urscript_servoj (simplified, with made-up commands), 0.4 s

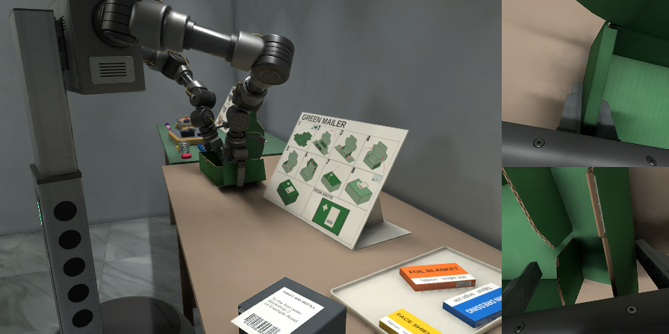R joints 73 36 -113 110 -47 -21 -12, 418 -177 829, 6 25 -97, -22 -94 -26, 110. L joints 75 11 -121 91 -46 -36 -27, 520 76 803, 38 -8 -92, -22 -98 0, 9. Torso joints 827. Base. Camera -247 -1273 1200, 54 80 -26, 83 -56 -2
right: servoj([1.2731, 0.6302, -1.9635, 1.9249, -0.8244, -0.3734, -0.2039])
right: rq_move(0)
left: servoj([1.3065, 0.1853, -2.1071, 1.5914, -0.8021, -0.6366, -0.4756])
left: rq_move(233)
set_torso([0.827])
set_base([0.000, 0.000, 0.0000])

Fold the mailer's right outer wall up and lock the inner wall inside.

right: servoj([1.3024, 0.6667, -1.9186, 2.0433, -0.7978, -0.4448, -0.1830])
right: rq_move(14)
left: servoj([1.2921, 0.1884, -2.1221, 1.5917, -0.7588, -0.6771, -0.4969])
left: rq_move(234)
set_base([0.000, 0.000, 0.0004])
